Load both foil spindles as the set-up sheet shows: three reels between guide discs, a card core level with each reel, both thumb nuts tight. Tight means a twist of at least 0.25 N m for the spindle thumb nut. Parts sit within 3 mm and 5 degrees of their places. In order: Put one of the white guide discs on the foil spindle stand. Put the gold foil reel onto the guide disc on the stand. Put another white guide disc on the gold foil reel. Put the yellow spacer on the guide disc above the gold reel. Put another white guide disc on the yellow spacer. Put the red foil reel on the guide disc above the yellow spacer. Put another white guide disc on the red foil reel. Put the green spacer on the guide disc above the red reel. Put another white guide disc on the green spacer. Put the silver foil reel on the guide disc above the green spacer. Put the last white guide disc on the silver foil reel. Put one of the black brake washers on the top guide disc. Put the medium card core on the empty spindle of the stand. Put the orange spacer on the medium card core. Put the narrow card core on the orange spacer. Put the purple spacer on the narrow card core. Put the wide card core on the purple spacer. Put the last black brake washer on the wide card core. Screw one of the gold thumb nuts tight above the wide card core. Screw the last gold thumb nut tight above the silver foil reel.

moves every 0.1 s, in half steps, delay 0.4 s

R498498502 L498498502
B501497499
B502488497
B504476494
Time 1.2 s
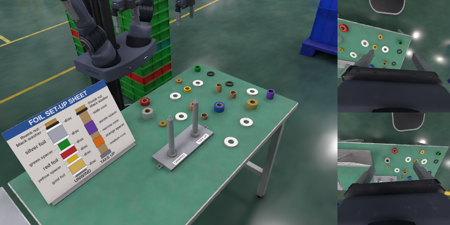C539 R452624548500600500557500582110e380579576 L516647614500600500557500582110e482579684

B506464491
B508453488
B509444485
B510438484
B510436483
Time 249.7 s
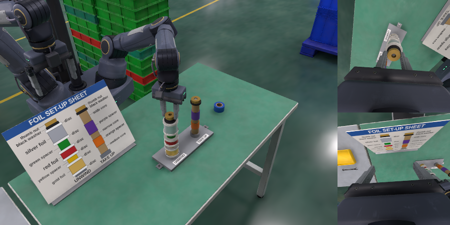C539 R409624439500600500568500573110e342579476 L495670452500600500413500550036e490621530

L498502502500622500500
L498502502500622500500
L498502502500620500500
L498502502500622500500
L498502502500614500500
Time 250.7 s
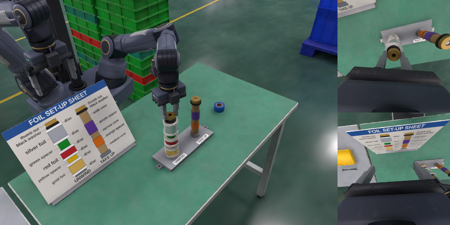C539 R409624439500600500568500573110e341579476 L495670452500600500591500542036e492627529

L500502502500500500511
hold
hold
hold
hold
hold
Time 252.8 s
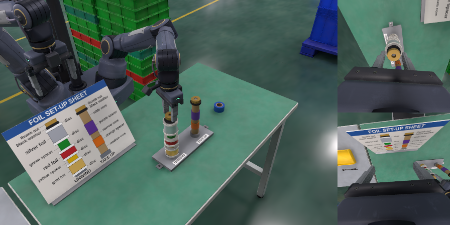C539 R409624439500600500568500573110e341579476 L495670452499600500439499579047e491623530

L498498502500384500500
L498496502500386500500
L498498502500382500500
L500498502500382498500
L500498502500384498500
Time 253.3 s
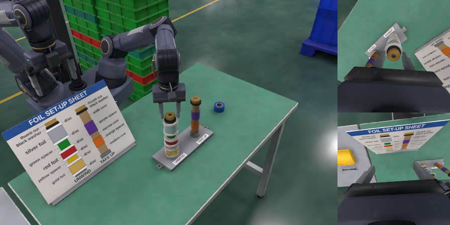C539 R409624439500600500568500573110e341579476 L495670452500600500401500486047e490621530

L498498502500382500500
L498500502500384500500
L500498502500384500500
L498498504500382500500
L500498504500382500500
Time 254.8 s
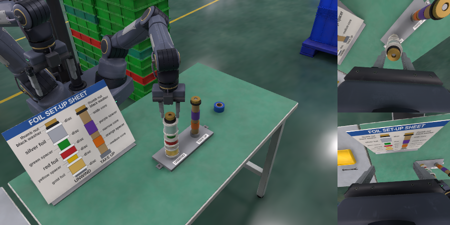C539 R409624439500600500568500573110e341579476 L495670452500600500600500496037e482610530

L498500502500548500500
L498500502500592500500
L498500502500614500500
L498500502500618500500
L498500502500616500500
L498500502500620500500
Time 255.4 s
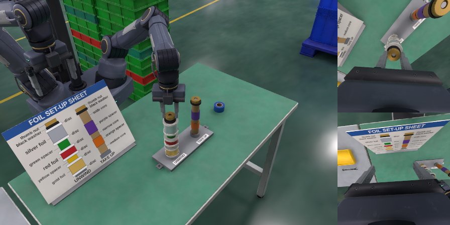C539 R409624439500600500568500573110e342579476 L495670452500600500599500484035e482611530

L498500502500618500500
L498500502500618500500
L498500502500618500500
L498500502500618500500
L498500502500618500500
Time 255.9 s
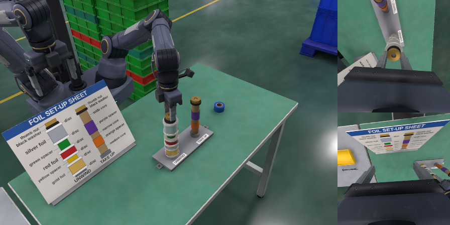C539 R409624439500600500568500573110e341579476 L495670452500600500535500406035e485614530

L498500502500618500500
L498500502500620502500
L498500502500618500500
L498500502500618500500
L498500502500620500500
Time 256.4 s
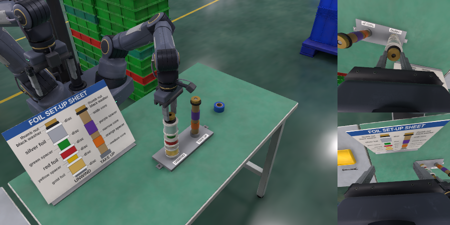C539 R409624439500600500568500573110e341579476 L495670452500600500435500424035e488617530

L498500502500618500500
L498500502500616500500
L498500502500618500500
L498500502500618500500
L498500502500618500500
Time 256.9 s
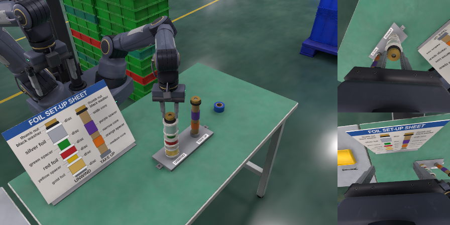C539 R409624439500600500568500573110e341579476 L495670452500600500403500522035e490621530

L498500502500618500500
L498500502500618500500
L498500502500618500500
L498500502500620500500
L498500502500616500512
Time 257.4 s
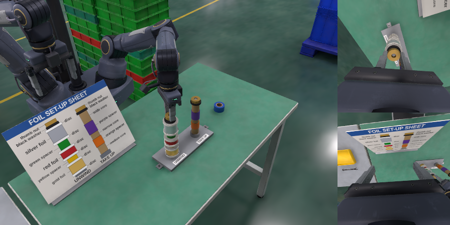C539 R409624439500600500568500573110e341579476 L495671452500600500472500596035e491624530

L498500502500616500500
L498500502500610500500
L498500502500570500500
L498500502500528500500
L500498502
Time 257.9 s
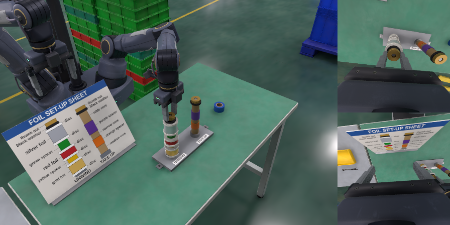C539 R409624439500600500568500573110e341579476 L495671452500600500571500570035e492626529

hold
hold
hold
L498498502500452500500e500504498
L498498502500406500500
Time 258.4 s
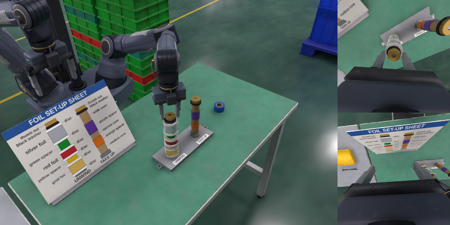C539 R409624439500600500568500573110e341579476 L495671452500600500597500525047e493628529

L500498502500384500500
L500498502500382500500
L498498504500380500500
L498498502500382500500
L500498502500382500500
L500498502500384500500
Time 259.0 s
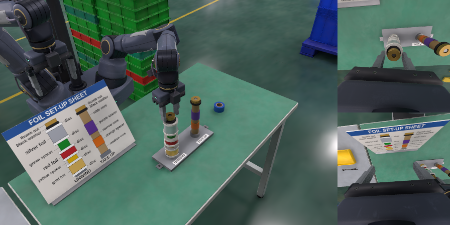C539 R409624439500600500568500573110e341579476 L495671452500600500571500571047e492627529

L498498502500380500500
L498498502500382500500
L498498502500382500500
L500500502500384498500
L500500502500384498500
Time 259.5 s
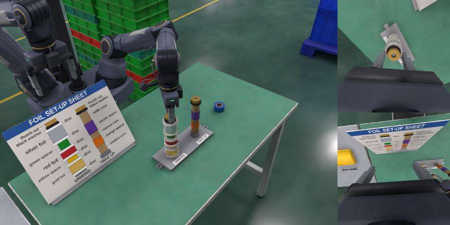C539 R409624439500600500568500573110e341579476 L495671452500600501471499596047e491624529

L500498502500382500500
L498498502498380500500
L498498502498380500500
L498498504500380500500
L498498502500380500500
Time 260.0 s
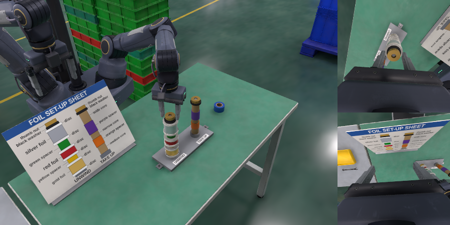C539 R409624439500600500568500573110e341579476 L495671452500600500402500522047e490621530

L498498502500380500500e494494497
L500498502500382500500
L500498502500382500500
L498498502500382500500
L498498502500382500500
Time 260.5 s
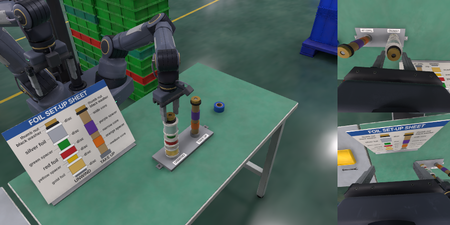C539 R409624439500600500568500573110e341579476 L495671452500600500435500424047e488617530

L500498504500382500500
L500500502500380500500
L498500502500380500500
L498498502500384500500
L500498504500388500482
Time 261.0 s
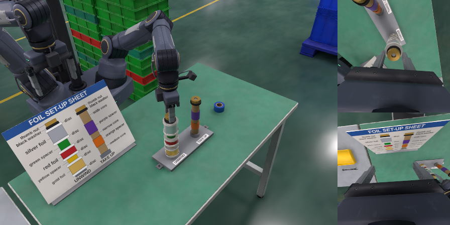C539 R409624439500600500568500573110e342579476 L495671452500600500535500406047e486615530

L498498502500430500500
L498498502500474500500
hold
hold
hold
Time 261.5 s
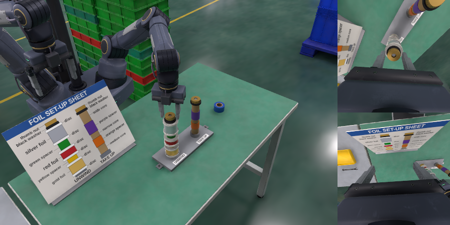C539 R409624439500600500568500573110e342579476 L495671452500600500599500485047e482611530

L498498502500508500500
L498498502500548500490
L498498502500590500500
L498498502500612500500
L498498502500618500500
L498498502500616500500
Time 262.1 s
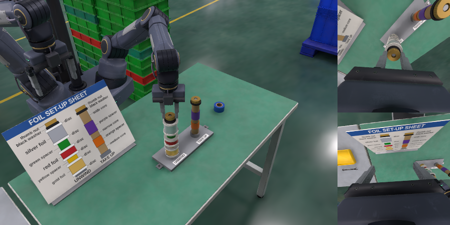C539 R409624439500600500568500573110e342579476 L495671452500600500600500495036e482611530

L500498502500616500500
L500498502500620500500
L500498502500618500500
L500498502500616500500
L500498502500620500500
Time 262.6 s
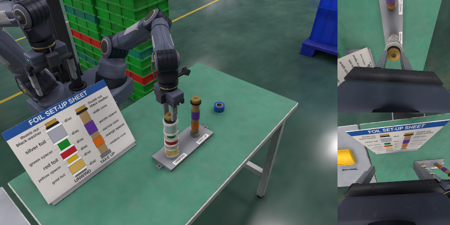C539 R409624439500600500568500573110e341579476 L495671452501600500554500416036e485614530

L498498502500620500500
L498498502500618500500
L498498502500618500500
L498498502500618500500
L498498502500618500500
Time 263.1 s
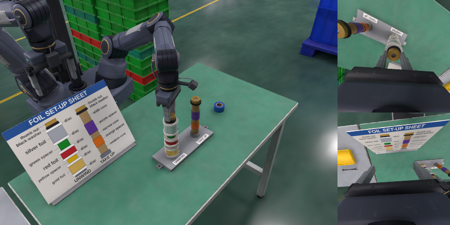C539 R409624439500600500568500573110e342579476 L495671452500600500452500412036e488617530

L498498502500616500500
L498498502500620500500
L498498502500618500500
L498498502500620500500
L498498502500616500500
